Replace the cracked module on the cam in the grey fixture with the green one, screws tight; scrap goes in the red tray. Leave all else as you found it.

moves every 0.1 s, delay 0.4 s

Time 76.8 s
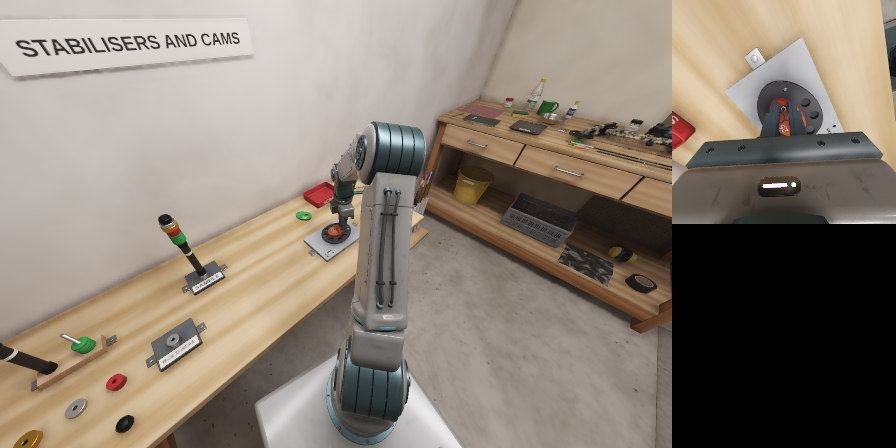C543 R505652411500600500508500400012e519543339

R500500500500560500500
R500499500500560500500
R500500500499560500500
R500500500499560500500
R500500500499560499500
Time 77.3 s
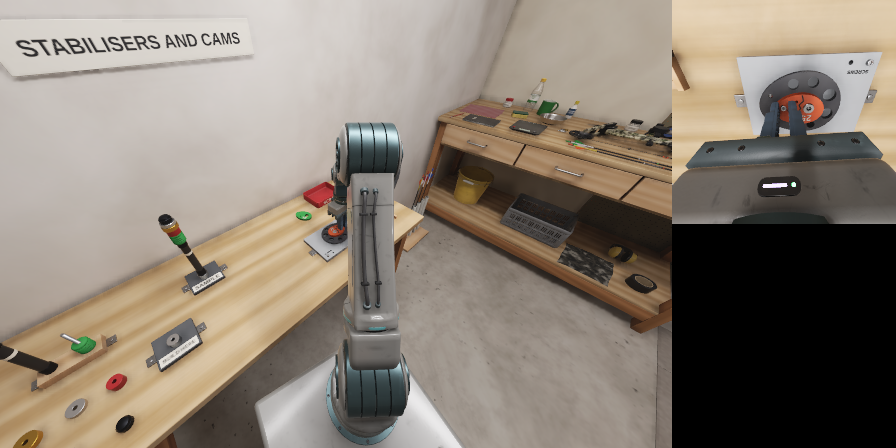C543 R505652411500600500424500435012e512542339

R500500499499560499500
R500501500499560500500
R501500500500560500500
R500500500500560500500
R500500500499560500500
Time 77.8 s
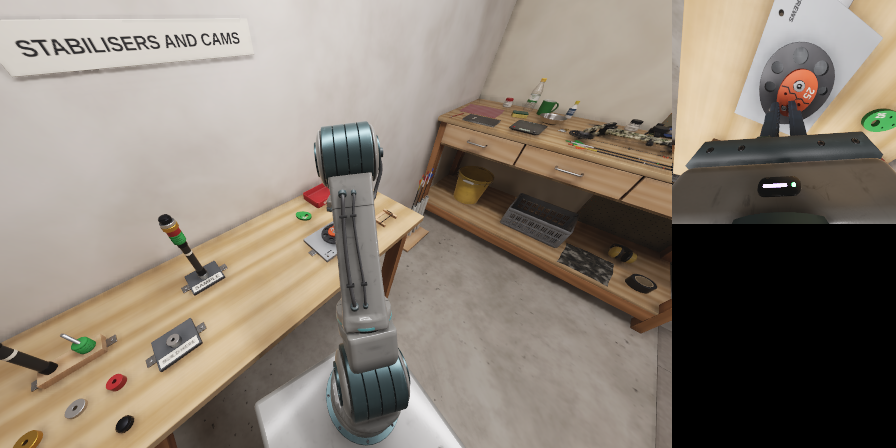C543 R505652411500600500406500534012e503543338

R500500500499560500500
R500500500499560499500
R500500499499560499500
R500500500499560500500
R500501500499560500500
